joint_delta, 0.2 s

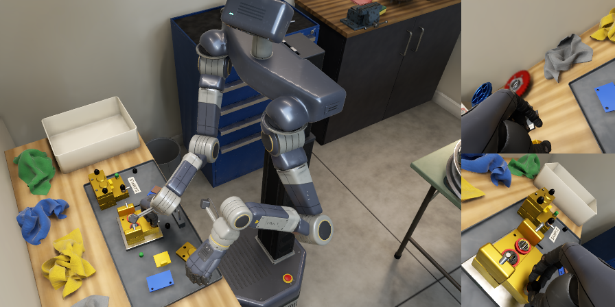R joints -48 43 8 54 -38 -115 115, 459 25 80, 1 0 -100, 14 -99 0, 9, tips 13 34 124, 24 59 125, 5 58 124, -10 42 56, -22 42 51. L joints 88 39 -72 118 34 -87 15, 425 354 195, 0 0 -100, -98 -17 0, 12, tips 15 -28 124, 15 -66 126, 6 -43 74, -10 -40 66, -22 -39 60. Torso joints 645. Base. Camera 639 914 1272, -34 -62 -71, -88 48 0

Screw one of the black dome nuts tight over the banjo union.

R463570670407402496601491t505519494i498492497m501495498r500500500l501499501 L498501501501500498502499t500501500i500500500m500500500r500500500l500500500 B500500500
